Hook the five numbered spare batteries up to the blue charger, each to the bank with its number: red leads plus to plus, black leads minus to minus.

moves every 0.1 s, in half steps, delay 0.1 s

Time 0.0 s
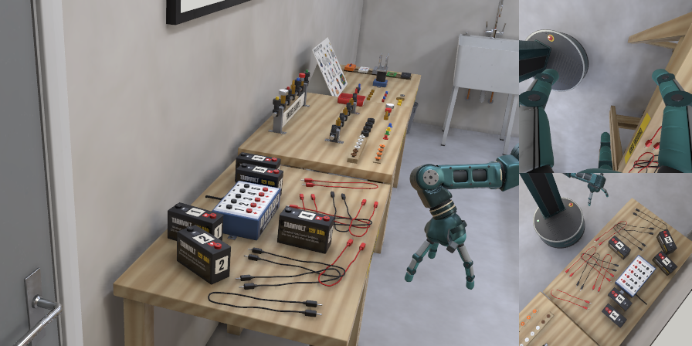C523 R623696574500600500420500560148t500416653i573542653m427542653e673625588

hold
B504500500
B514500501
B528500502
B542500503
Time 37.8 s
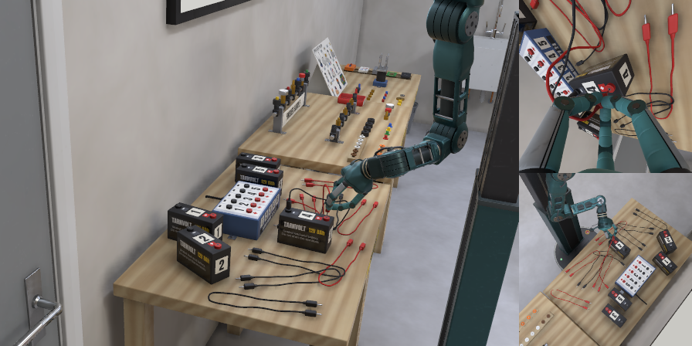C523 R564688638451586515518526405003t500486652i501501649m487507652e643635658

R499516502
R500512500t500509496i494497496
R500508500t500510495i493496495m513493493
Rt500511494i492495495m514492492
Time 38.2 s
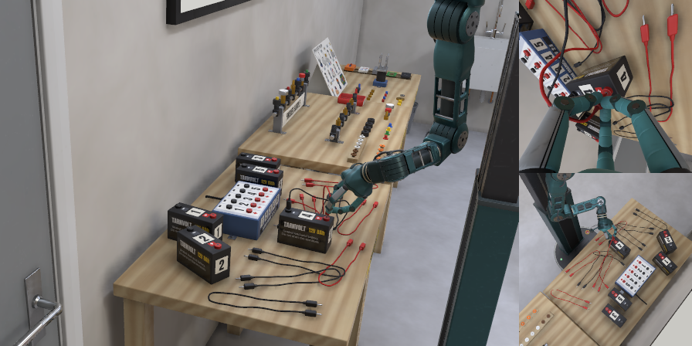C523 R564690638450586515517526405002t500486652i500500648m487507652e643635658

Rt500512493i492495494m515491491
R497506501t500512494
R497506501
R497506501
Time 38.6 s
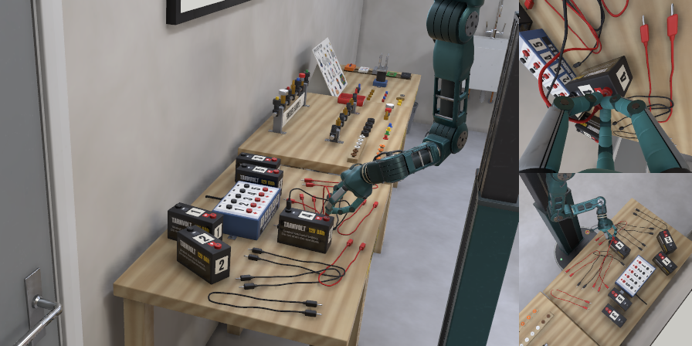C523 R564690638451586515518526405002t500486652i500500648m488507651e643635658

hold
hold
R497500501t500509496i494496496m511493494
Rt500503499i498499499m504498498
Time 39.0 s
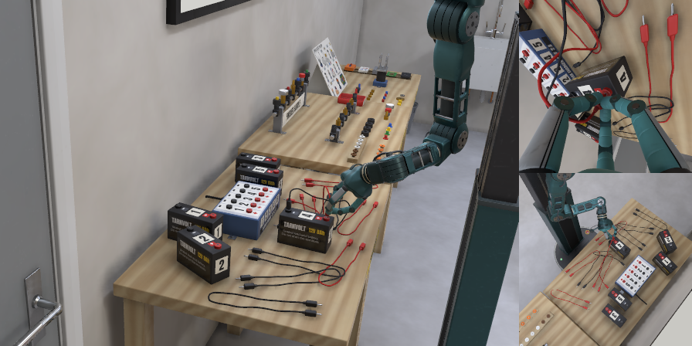C523 R564690638451586515518526405002t500486652i500500648m488507651e643635658

R498498499t500499500i501500500m499500500
R500498500499500497500t500499500i501501500
R497492501495500481500t500498500i502501500m499501500
R492484503490502463500t500498499i503501500m498501499
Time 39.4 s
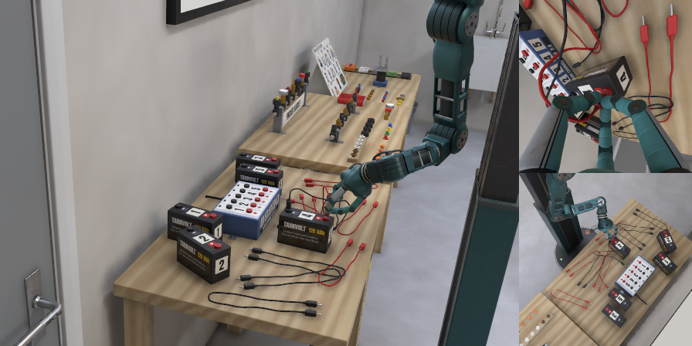C523 R564690639453587514518526405005t500484652i501501648m486508652e643635658

R486478503485502454500t500496499i504502500m497502499
R483478504485502454500
R481480505486502452500t500499500m499501500
R482480505487502455500i504503502m501500501
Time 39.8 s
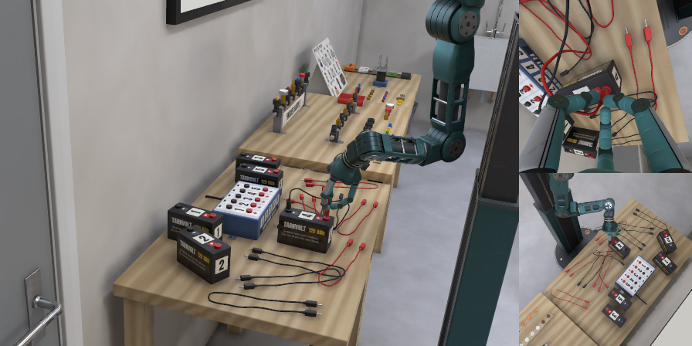C523 R562686639487599504522507403013t500480651i505503648m483510651e634638645

R488488503491500470500t500501501i509505503m501500501
Rt500500501i510506503m500500501
R502500501t500499501i509505503
hold
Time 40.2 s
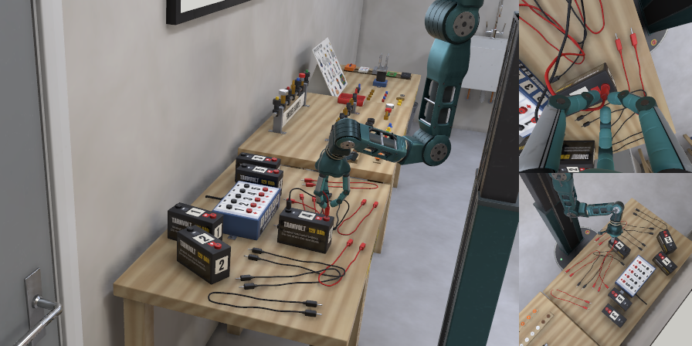C523 R560684639500600500523500403018t500481652i513507651m484510652e626639642

hold
hold
Rt500501500i499500500
Rt500505500i496498500m504498500
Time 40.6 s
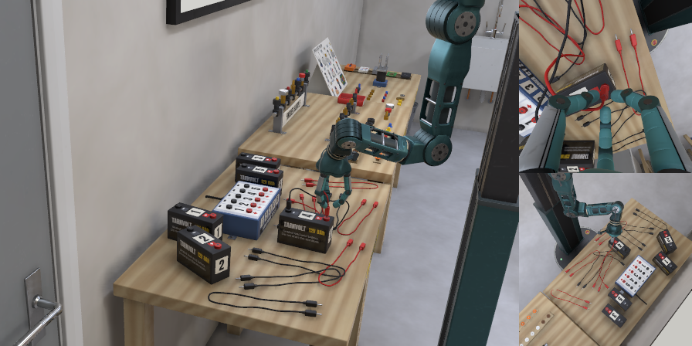C523 R561684639500600500523500403021t500481653i516509652m483510652e627639642

R498500499
Rt500505500i496497500m504498500
Rt500505500i495497500m504498500
Rt500505500m504498500
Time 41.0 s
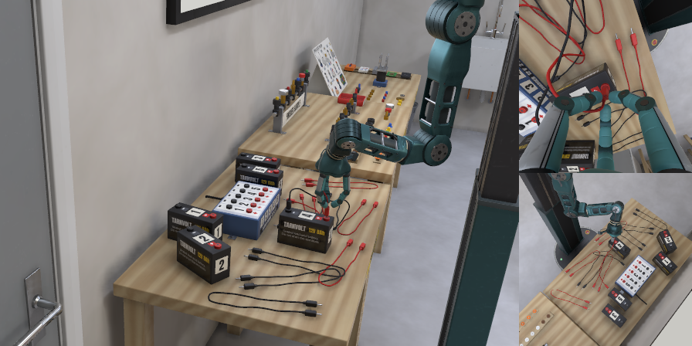C523 R560684639500600500523500403012t500486653i512507653m487508652e626639642

Rt500505500i495497500m504498500
Rt500505500i495497500m504497500
Rt500505500i495497500m504497500
R502506501t500506500i495497500m505497500
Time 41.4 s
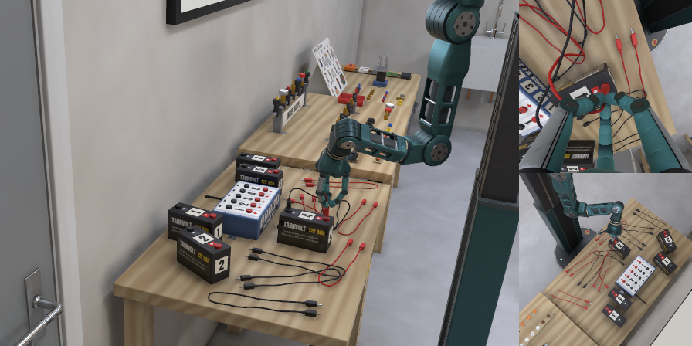C523 R560684639500600500523500403002t500491653i507504653m490506653e626639642

R502512501t500503499i494497499m506497499
R502518501i494496499m507496499
R504520500t500508496i494496496m507496496
R506522501t500511495i490494493m511494493
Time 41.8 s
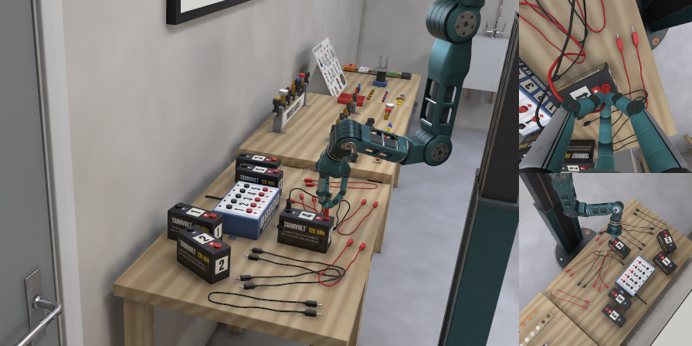C523 R560685639498600500523500403000t500491654i505503654m492505654e627639642

R506524501t500514493i486492490m514492490
R505522502i486492491m513492492
hold
hold
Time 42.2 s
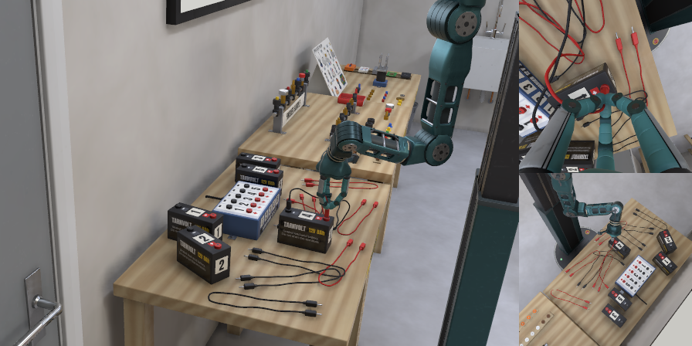C523 R561686639499600500523500403000t500492653i505503653m493504652e627639642

hold
R498500499500500500500t500511495i487493492m512493493
R500498500t500504497i495497495m505497496
Rt500493499i507504498m495503499
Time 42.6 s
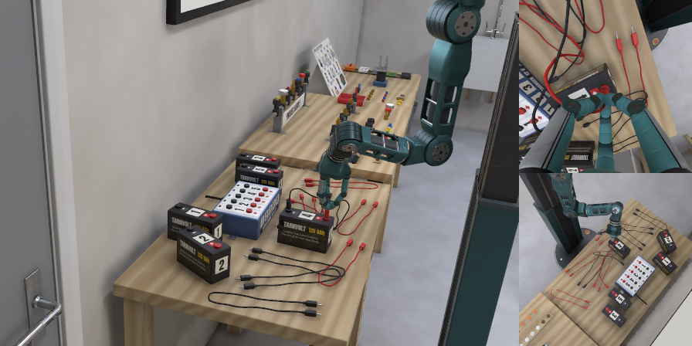C523 R561686639499600500523500403000t500492653i505503653m493504653e627639642

R500498500t500487499i513508499m489506500
R500492500t500486500i514508500m488507500
R500482500i510506501
R500466500t500497500m496502500
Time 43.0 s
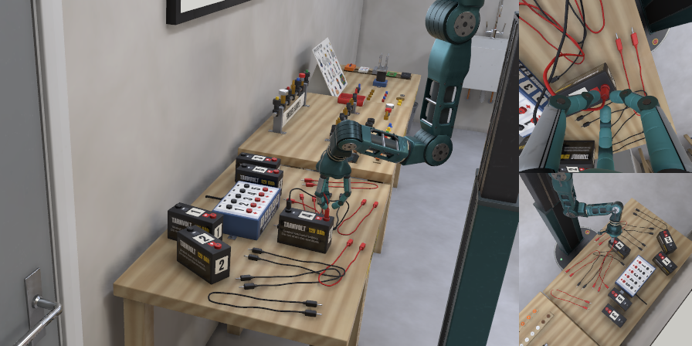C523 R561685639499600500523500403022t500480652i516509652m483510652e627639642

R500454500i501501500
R500466500
hold
hold
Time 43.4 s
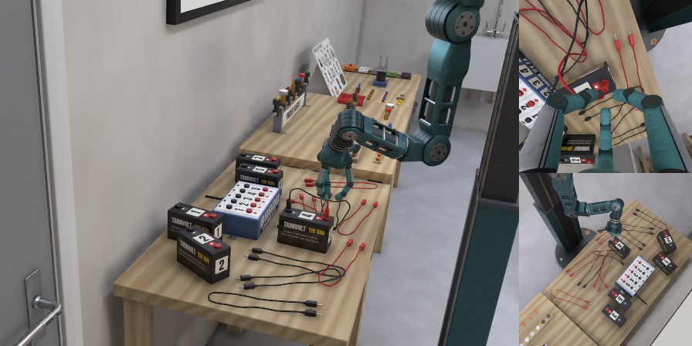C523 R561678639499600500523500403027t500478652i519511652m481511652e626639641

hold
R483482508499506508500
R466462518498514519500
R449442532493526532500
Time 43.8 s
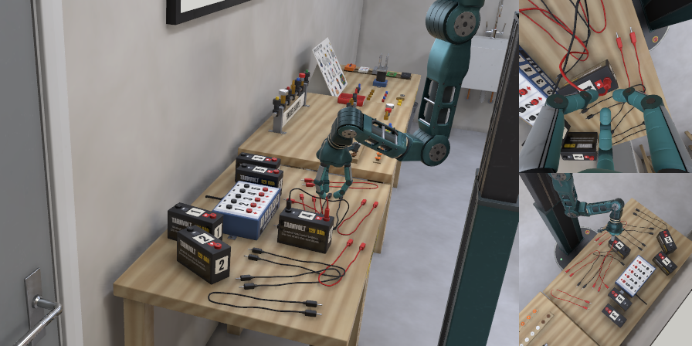C523 R557674641493600499518501402027t500478652i519511652m481511652e624639641

R441434544488536538500
R440438552483544543500
R445452557480548541500
R453470558475550537500
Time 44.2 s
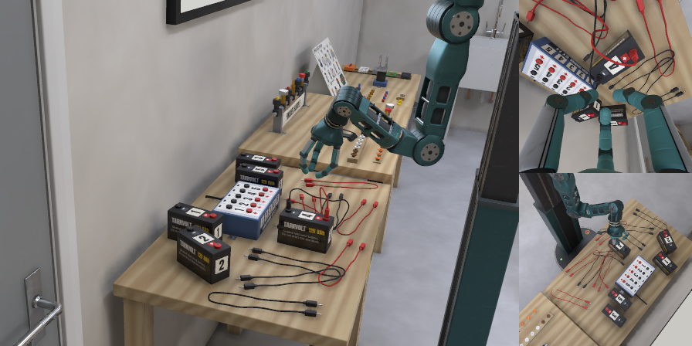C523 R544662651464593495490491401027t500478652i519511652m481511652e621639641

R460482557470552533500
R465494555469554532500
R467502555467554529500
R472508555466554527500
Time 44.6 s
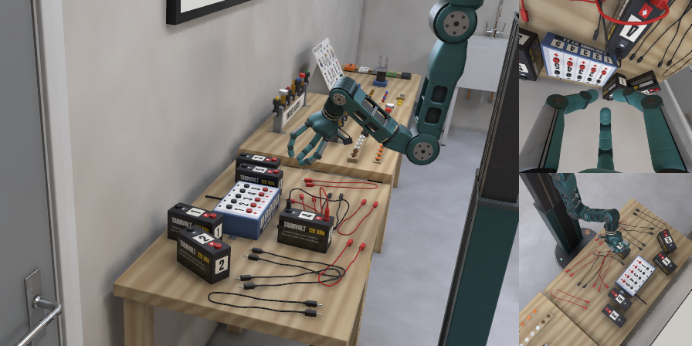C523 R536659662441581493460464416027t500478652i519511652m481511652e620639642

R476510555465554526500
R480514557464554523500
R483516558464554522500
R486518557464554522500
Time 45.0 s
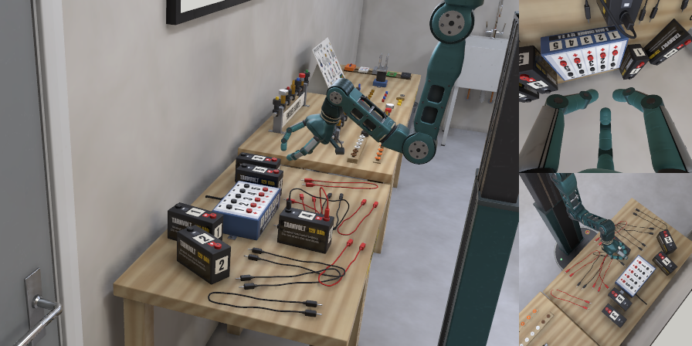C523 R532661673428570498443440444027t500478652i519511652m481511652e619639643

R490520557463554521500
R494522559462554518500
R498522560462556516500
R503524558462556516500
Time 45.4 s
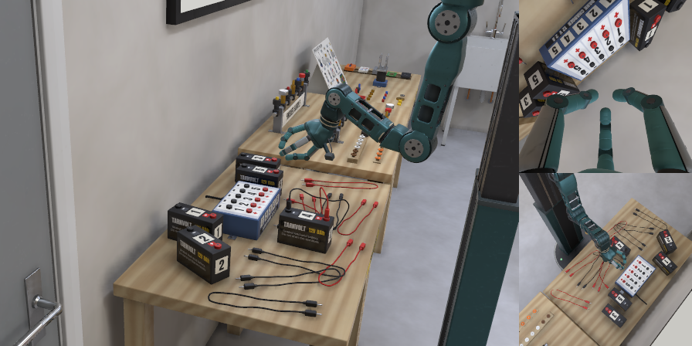C523 R529665685421560511439422486027t500478652i519511652m481511652e619638645

R506528555460554515500
R511532555459554515500
R514536552459554513500
R518542549458554510500
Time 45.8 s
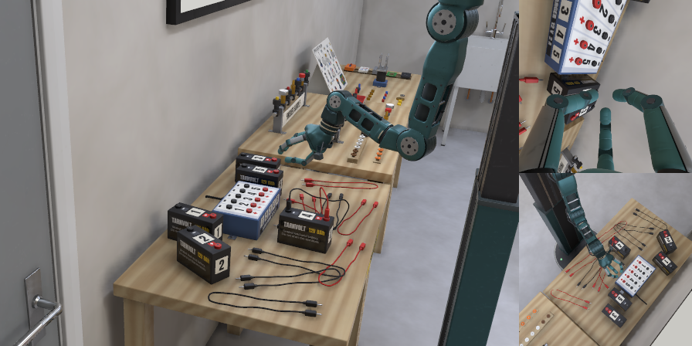C523 R531671697421556525452418532027t500478652i519511652m481511652e618638647

R521546546457552509500
R523552543457552509500
R526558535456552507500
R529568528455552504500
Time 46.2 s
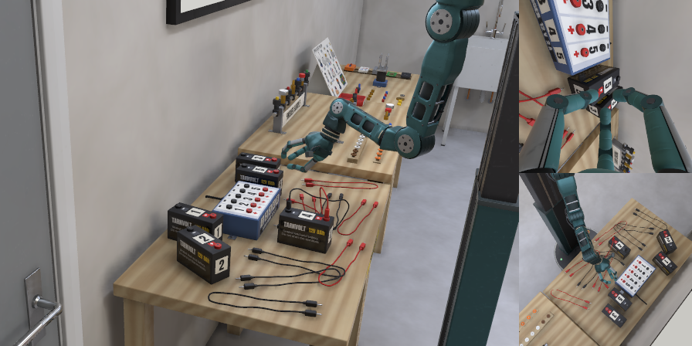C523 R536682707429561536477432569027t500478652i519511652m481511652e617638650

R530576522454550502500
R532590512456548496500
R531596503458544492500
R526580496468534493500
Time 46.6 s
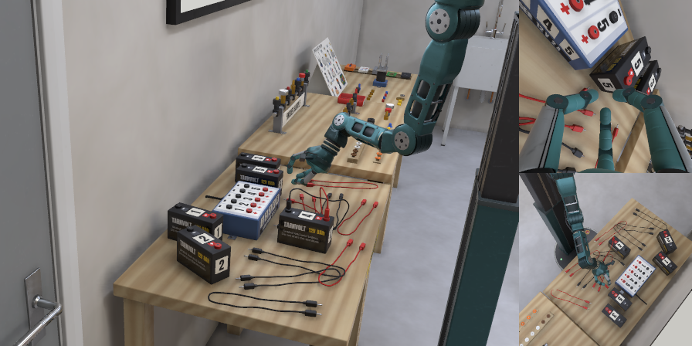C523 R543702711445575537509462592027t500478652i519511652m481511652e615637654

R517554492479520493500
R510528493
hold
R500500500500500500500
